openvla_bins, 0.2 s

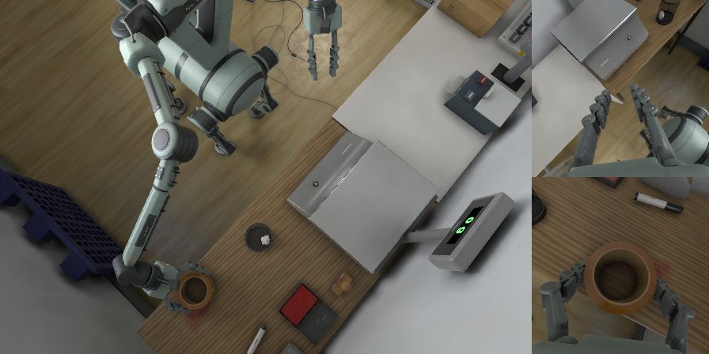R -202 336 1012, 60 44 67, -44 88 -19, 100. L 154 -286 920, 13 73 67, -98 22 -4, 38. Camera 1082, 0 -21 -98

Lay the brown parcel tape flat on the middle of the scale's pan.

133 124 117 126 130 128 199 128 128 128 128 128 128 84
